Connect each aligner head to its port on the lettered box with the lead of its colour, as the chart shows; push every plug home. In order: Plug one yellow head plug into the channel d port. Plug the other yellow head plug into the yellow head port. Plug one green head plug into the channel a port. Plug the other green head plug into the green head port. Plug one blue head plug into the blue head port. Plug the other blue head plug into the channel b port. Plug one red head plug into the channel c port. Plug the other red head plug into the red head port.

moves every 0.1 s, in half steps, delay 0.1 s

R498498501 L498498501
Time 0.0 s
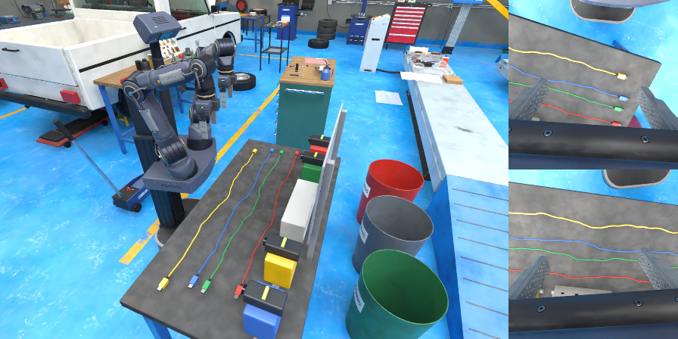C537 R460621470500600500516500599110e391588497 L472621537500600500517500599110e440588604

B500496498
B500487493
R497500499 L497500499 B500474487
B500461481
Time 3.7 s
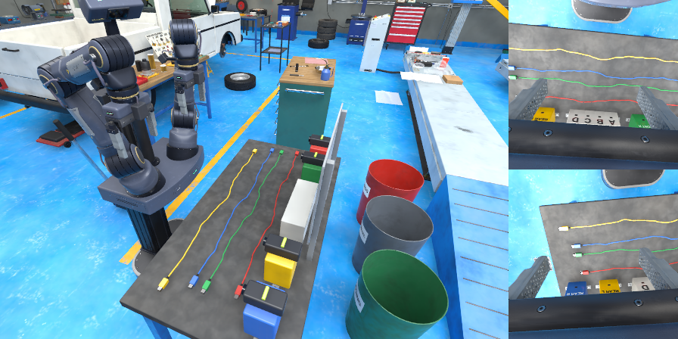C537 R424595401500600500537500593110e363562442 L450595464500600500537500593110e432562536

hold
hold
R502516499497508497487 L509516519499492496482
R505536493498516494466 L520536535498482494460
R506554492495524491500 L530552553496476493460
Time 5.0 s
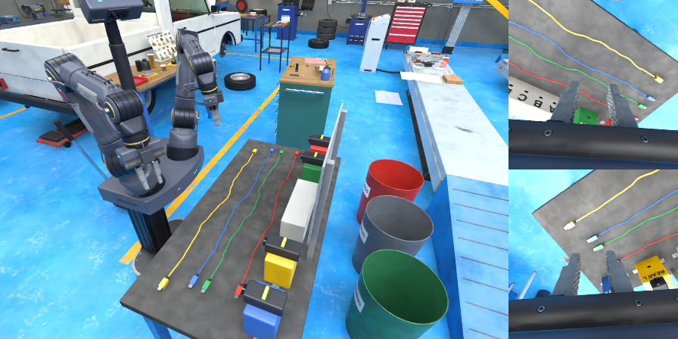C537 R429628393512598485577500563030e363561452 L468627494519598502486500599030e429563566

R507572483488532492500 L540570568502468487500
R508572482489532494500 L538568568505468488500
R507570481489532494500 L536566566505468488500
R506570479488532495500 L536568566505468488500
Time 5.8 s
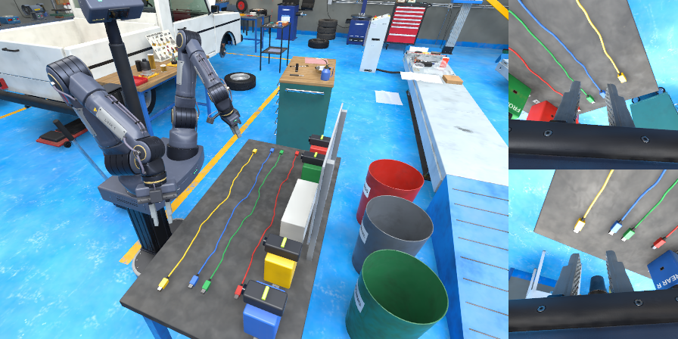C537 R432658385507593464597501522030e370562438 L484656521530593521443500582030e430563566

R503560482488530495500 L530558559508472491500
R504560480487530498500 L531560560508470491500
R503566479486532499500 L534566566508468491500
R499568474484532500500 L533570569509468492500e554512419
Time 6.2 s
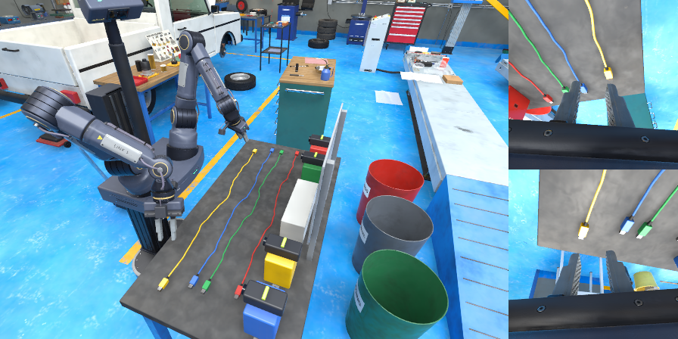C537 R433673381500590456600500500030e369574406 L492670535530590533427500568030e436563557

R495566473486532502500 L532570568512468492500
R489562472487532503500 L528568563512470492500
R485560471487530503500 L524570561510470494500
R486548475490524501500e531554460 L518558551508476493500
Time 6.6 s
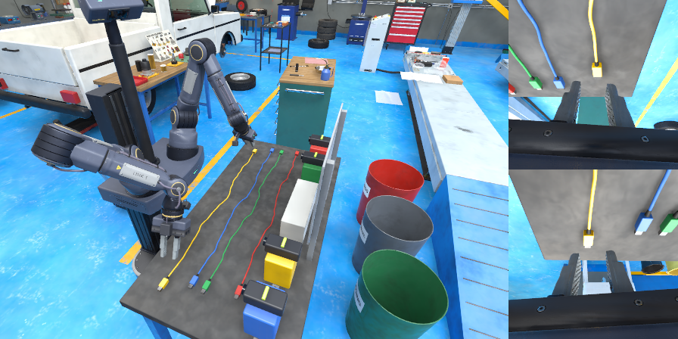C537 R432688375487585449597500476030e381589389 L499686549525585547412499548030e450567538

R490534479493516501500 L510544536505484496500
R491520487496508501500 L504526520502492499500
hold
L500500503
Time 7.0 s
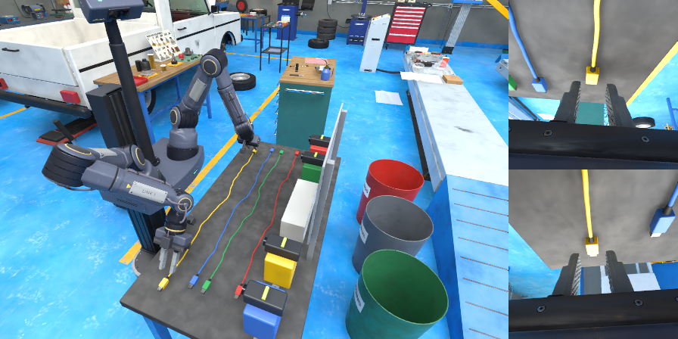C537 R430696370479582446593500464030e386598382 L502696557520582553407500536030e461575528

hold
hold
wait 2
R497496503
hold
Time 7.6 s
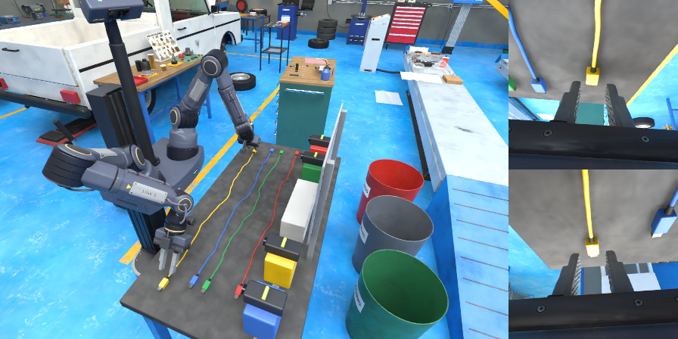C537 R430696370479582446593500464030e386598382 L502696557520582553407500536030e462575528

hold
R498502501 L498502504
R495514491 L502514511
R490528479 L509528519
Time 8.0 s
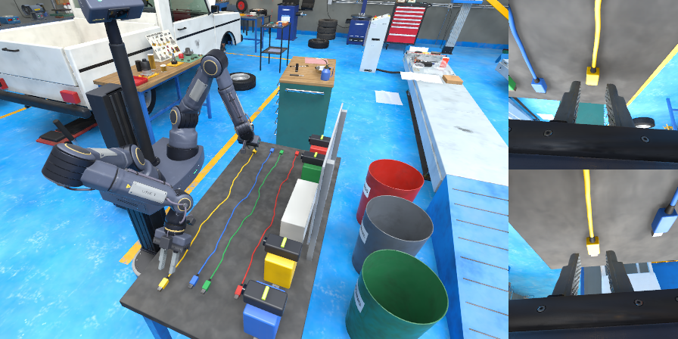C537 R430696370479582446593500464030e386598382 L502697557520582553407500536030e462575528

R490532477 L510532521
R491528481500498500500 L507528520
R491520487 L503520516
R492516491 L502516511
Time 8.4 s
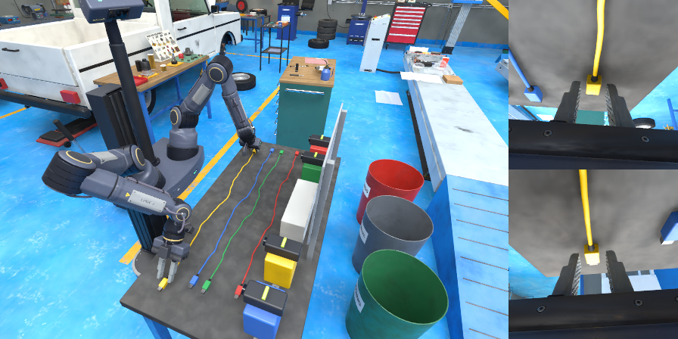C537 R428703365479582446593500464030e385602380 L504703561520582553407500536030e467581524

R496508495 L501508507
hold
R498498501
R498498501500500500470 L500500503502500499470
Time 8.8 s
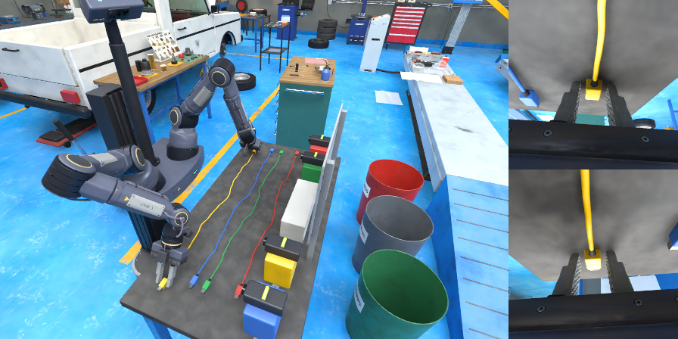C537 R427705364480582446593500464030e385603379 L504705563520582553407500536030e469583522

hold
L498500501
hold
hold
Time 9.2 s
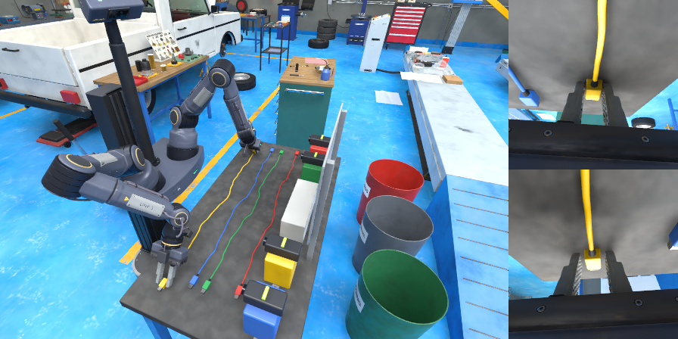C537 R427705364479582446593500464021e385603379 L504705563521582554407500536017e469583521

hold
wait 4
L500498503
hold
L497498503
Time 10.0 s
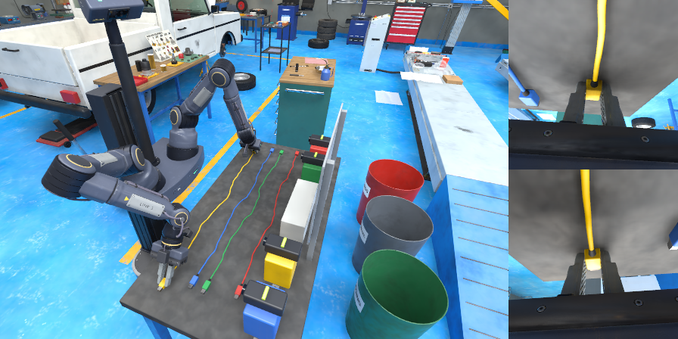C537 R427705364479582446593500464017e385603379 L504705563521582554407500536017e469583521

hold
hold
R513484502500496500500 L508480485500506500500
R525468502500492500500 L519460467500512500500e473466536
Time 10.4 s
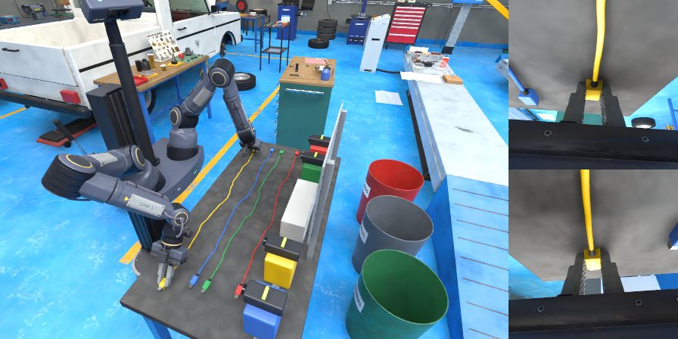C537 R428705364480582446594500465017e385603379 L504705563521582554407500536017e469583521

R534460502500482500500 L532446451498520501500e464460541
R540460500502472499500 L543442439500528500500e464466531
R544460499502468499500 L555448426500532500500e475478517
R547464496500468500500 L561462424500532500500e491492505
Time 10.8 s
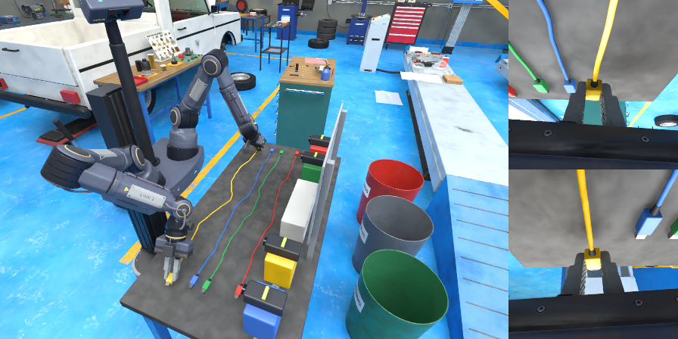C537 R436697364489582444598500480017e385599382 L512693551530582549414500552017e462575529

R551466495500466500500 L567476418500534500500
R553472494500468500500e497496503 L560492416499532498500
R556478491502468499500 L546498407499534498500
R556488488502468499500 L528498401499534498500
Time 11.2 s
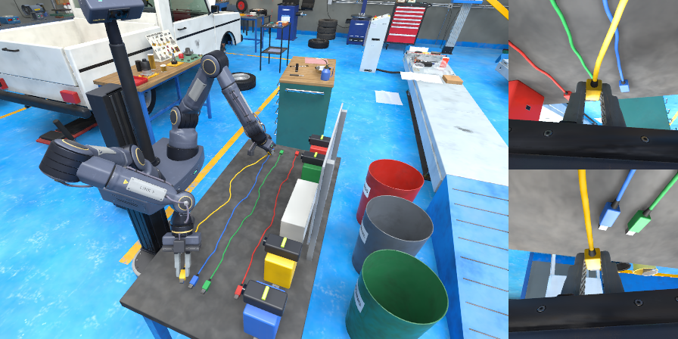C537 R449690362504583444600500508017e384596384 L527689529542582539432500574017e462576526

R557494490500466500500 L513498396499532498500
R559496494500466500500 L505500395500532500500
R559498504500468500500 L498498393500534500500
R557498514502468499500 L490498397500532500500
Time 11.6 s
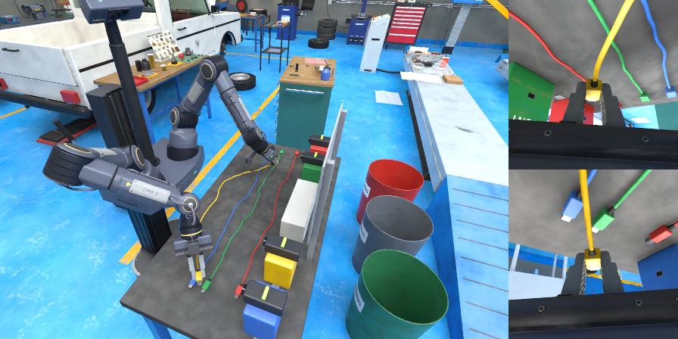C537 R461689360516583447596501530017e386597383 L529689509550582529450499587017e462578520

R555498521502468499500e512518490 L486500396498532501500
R555498527500466500500e515520490 L482500394497534500500
R553498534499466498500e518516493 L479498394499534498500
R550498539500468500500e516512494 L478498395500534500500
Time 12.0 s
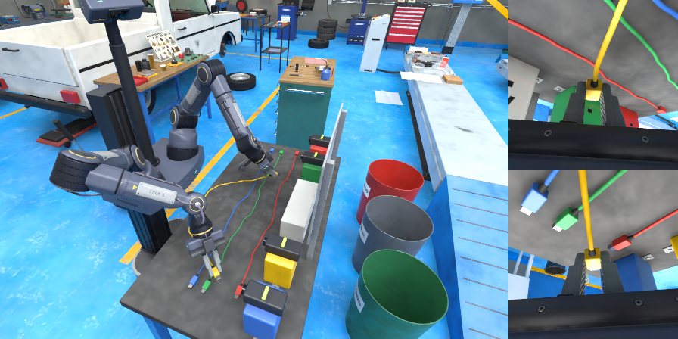C537 R473690365529583453585500553017e389601381 L526689485555582516473500596017e460580513

R547498542500468500500 L479500396500534500500
R545500543500468500500 L480502398500532500500
R547502542502466499500 L479502396497532500500
R547504539502468499500 L479502396497532500500
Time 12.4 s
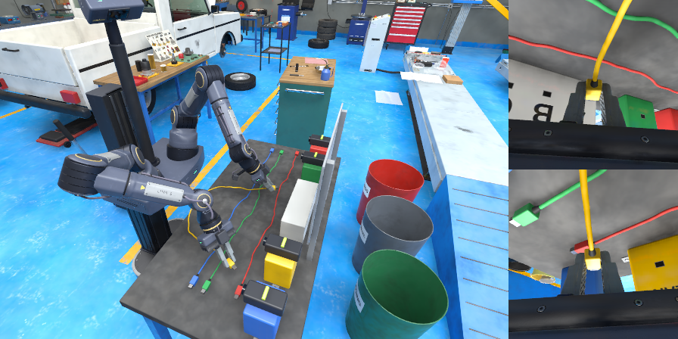C537 R484690373540583461569500572017e393603380 L522689461557582502498499600017e459583506

R547506536500468500500 L480504398500532500500e513530473
R549510535501468502500 L482508397500532500500
R549512529500470500500 L486512401498532501500
R542512524500472500500e523534490 L488514410497530500500
